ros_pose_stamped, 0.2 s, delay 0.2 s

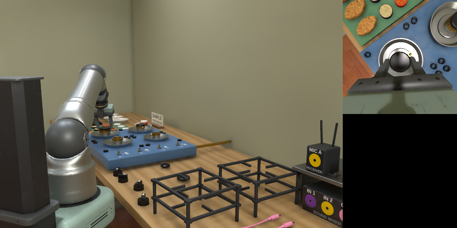R 740 352 958, 34 12 -93, 35 -94 0, 58. Base. Camera -657 -598 1307, 91 38 -17, 38 -93 -1
pose: {position: {x: 0.7404, y: 0.3521, z: 0.9577}, orientation: {x: -0.968, y: -0.173, z: -0.179, w: 0.031}}
gripper: {position: 0.0584}
base: {forward: 0.0000, left: 0.0000, turn_left: 0.000}

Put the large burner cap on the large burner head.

pose: {position: {x: 0.7404, y: 0.3521, z: 0.9537}, orientation: {x: -0.968, y: -0.173, z: -0.180, w: 0.032}}
gripper: {position: 0.0495}
